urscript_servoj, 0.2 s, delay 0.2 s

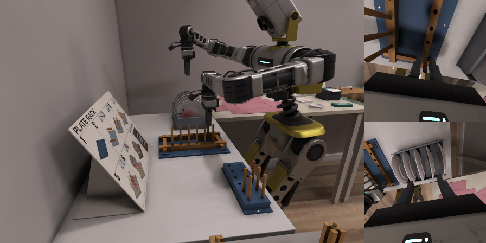R joints 110 70 -86 109 -76 108 46, 381 -330 282, 0 0 -100, -9 -100 0, 58. L joints 81 8 -92 102 -100 88 89, 344 -43 85, 0 0 -100, -8 -100 0, 21. Torso joints 400. Base. Camera 627 855 447, -16 -92 -35, -98 19 -3
servoj([1.9140, 1.2204, -1.5091, 1.8981, -1.3275, 1.8902, 0.8083]) # right
rq_move(120) # right
servoj([1.4119, 0.1439, -1.6116, 1.7766, -1.7377, 1.5410, 1.5558]) # left
rq_move(206) # left
set_torso([0.400])
set_base([0.000, 0.000, 0.0000])

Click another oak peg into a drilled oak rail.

servoj([1.5235, 0.2725, -1.4857, 1.9140, -1.5893, 1.6549, 1.5564]) # left
